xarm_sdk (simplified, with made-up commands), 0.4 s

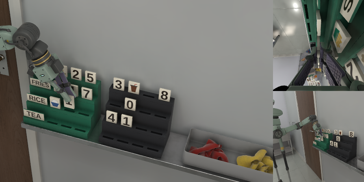R 733 154 908, 44 -24 -86, 59 80 8, 6. Camera 553 -966 1782, 29 75 -60, 95 -32 6
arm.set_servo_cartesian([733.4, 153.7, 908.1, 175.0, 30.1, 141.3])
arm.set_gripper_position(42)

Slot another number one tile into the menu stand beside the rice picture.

arm.set_servo_cartesian([734.3, 153.0, 898.2, 174.9, 30.0, 141.3])
arm.set_gripper_position(0)
